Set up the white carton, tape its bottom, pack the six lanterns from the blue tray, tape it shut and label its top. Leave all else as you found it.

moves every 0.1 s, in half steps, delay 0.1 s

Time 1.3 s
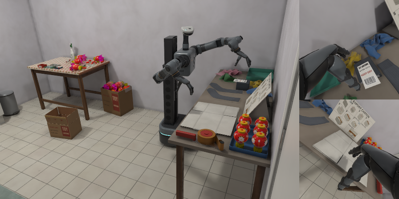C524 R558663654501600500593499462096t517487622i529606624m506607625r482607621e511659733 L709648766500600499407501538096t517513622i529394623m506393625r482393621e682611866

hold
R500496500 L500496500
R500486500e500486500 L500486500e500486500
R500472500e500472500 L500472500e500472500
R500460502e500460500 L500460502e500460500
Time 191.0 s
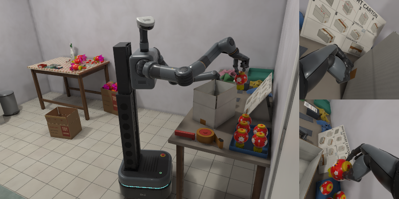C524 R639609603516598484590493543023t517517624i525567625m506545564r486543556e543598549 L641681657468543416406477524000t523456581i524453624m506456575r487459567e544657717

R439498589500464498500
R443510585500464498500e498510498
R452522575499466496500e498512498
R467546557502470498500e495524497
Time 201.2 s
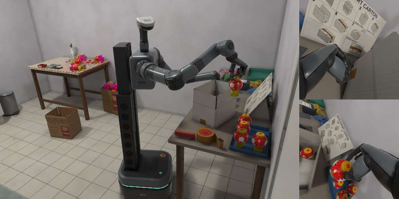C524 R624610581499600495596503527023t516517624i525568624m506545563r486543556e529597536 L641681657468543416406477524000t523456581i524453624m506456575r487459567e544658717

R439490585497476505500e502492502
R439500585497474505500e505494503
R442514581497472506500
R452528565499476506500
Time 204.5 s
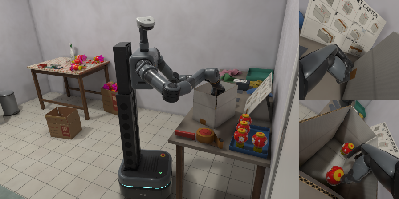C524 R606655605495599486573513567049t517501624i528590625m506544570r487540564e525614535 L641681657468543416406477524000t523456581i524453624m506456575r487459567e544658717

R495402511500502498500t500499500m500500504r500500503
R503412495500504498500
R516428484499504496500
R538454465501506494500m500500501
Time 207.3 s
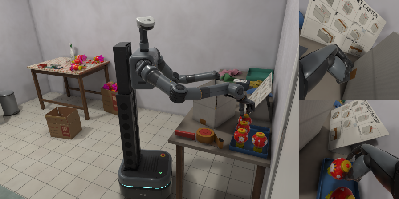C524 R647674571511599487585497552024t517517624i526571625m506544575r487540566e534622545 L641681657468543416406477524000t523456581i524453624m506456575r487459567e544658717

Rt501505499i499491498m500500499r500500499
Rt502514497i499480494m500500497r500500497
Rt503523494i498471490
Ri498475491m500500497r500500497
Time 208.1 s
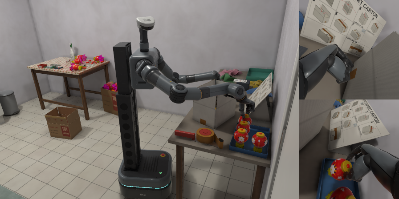C524 R647674571511599487585498552022t514518623i525568625m506544569r487540560e534622545 L641681657468543416406477524000t523456581i524453624m506456575r487459567e544658717

R500494500m500500497r500501497
R498494500
R500494500m500500497
R500496500t507527493m500500497r500501499
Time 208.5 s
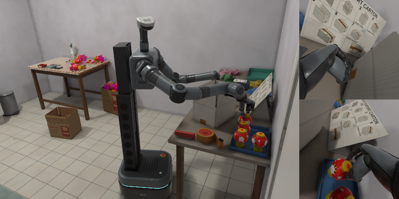C524 R647673571511599487585497552022t514518623i525569625m506544566r487541558e534622545 L641681657468543416406477524000t523456581i524453624m506456575r487459567e544658717

R500496500
hold
hold
hold
R500484500
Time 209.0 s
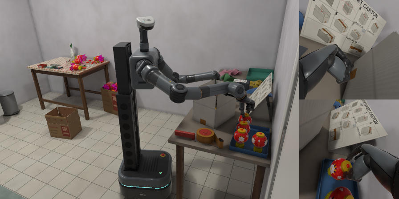C524 R647672571511599487585497552022t515518623i525569625m506544563r487542557e534621545 L641681657468543416406477524000t523456581i524453624m506456575r487459567e544658717

R500466500
R500438500500498500500
R498416500
R498398502500498500500
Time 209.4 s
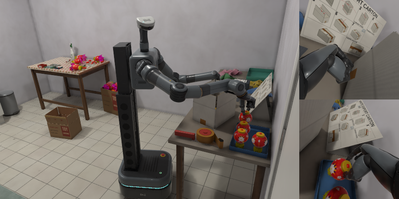C524 R647663571511599487585497553022t515518623i525569625m506544563r487542557e535617543 L641681657468543416406477524000t523456581i524453624m506456575r487459567e544658717

R498394502500498500500
R495396511500494500500
R491402521502492500500
R483406539502486500500e504462497
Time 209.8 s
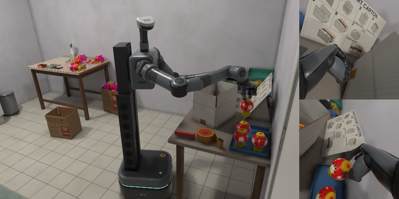C524 R646641572512598487583497555022t515518623i525569625m506544563r487542557e536609542 L641681657468543416406477524000t523456581i524453624m506456575r487459567e544658717

R475414550502482500500e504464497
R469416557504480499500t507526494m500501500r500501499e504470499
R468418563504480499500e506474503
R468424563504480497500e509476505
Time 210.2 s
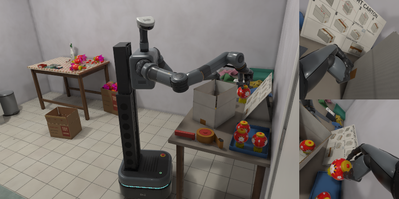C524 R640622583514599491576495565022t516518624i525569625m506545563r486543556e537602542 L641681657468543416406477524000t523456581i524453624m506456575r487459567e544658717

R469430567504480497500
R464448574504480499500
R459468582504480499500
R456484591502480498500
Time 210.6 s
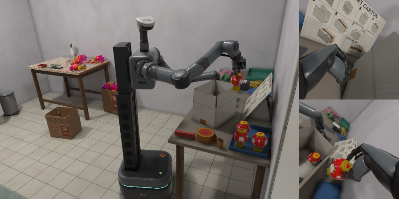C524 R633610599517598496565492576023t517518624i525569625m506545563r486543556e539599544 L641681657468543416406477524000t523456581i524453624m506456575r487459567e544658717

R454496595502482500500
R454502595504482499500
R454504593504482499500
R457514587504482497500e510508511
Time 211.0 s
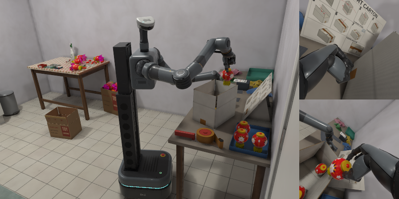C524 R623609619518598500554490584023t517518624i525569625m506545563r486543556e541601546 L641681657468543416406477524000t523456581i524453624m506456575r487459567e544658717

R464526576504482497500
R477552554504484499500
R490578532502486500500
R498598518502486500500
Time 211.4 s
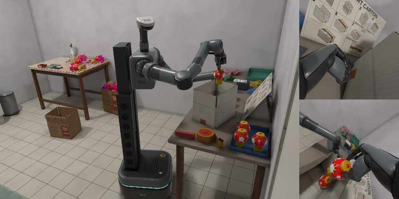C524 R617617633519598504543488589023t517518624i525569625m506545563r486543556e542607548 L641681657468543416406477524000t523456581i524453624m506456575r487459567e544658717

R502604512504488499500t504527493
R501606510504488499500
R501606510502488498500
R504606512502488498500
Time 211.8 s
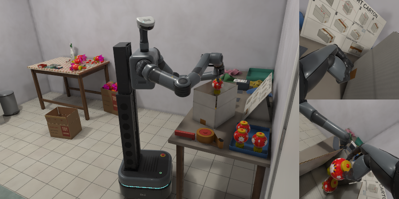C524 R617639636519598508534486593023t516518623i525569625m506545563r486543556e540618549 L641681657468543416406477524000t523456581i524453624m506456575r487459567e544658717

R504606514502490498500
R502602518e494538513
R500594518500498500500
R498576514
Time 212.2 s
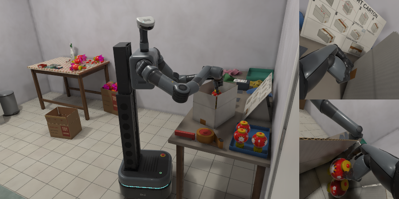C524 R618661640520598509529485595022t516518623i525569625m506545563r486543556e539626552 L641681657468543416406477524000t523456581i524453624m506456575r487459567e544658717

R499554510
R501532504
R500516500
R500506500
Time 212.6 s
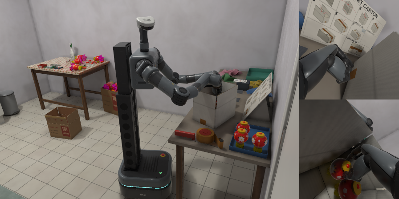C524 R618672641519598509528485595022t516518623i525569625m506545563r486543556e538630554 L641681657468543416406477524000t523456581i524453624m506456575r487459567e544658717

hold
hold
hold
R500500500t503513498i499486496
R500502498t500499500i500499500
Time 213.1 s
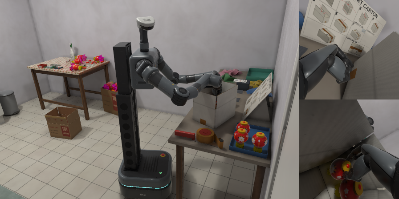C524 R618673641520598509528485595023t516518623i525569625m506545563r486543556e538630554 L641681657468543416406477524000t523456581i524453624m506456575r487459567e544658717

R498500500i500501500
R498496500t500499500i500502500
R500488500t500499500i500502500
R500478498t500498500i500502500
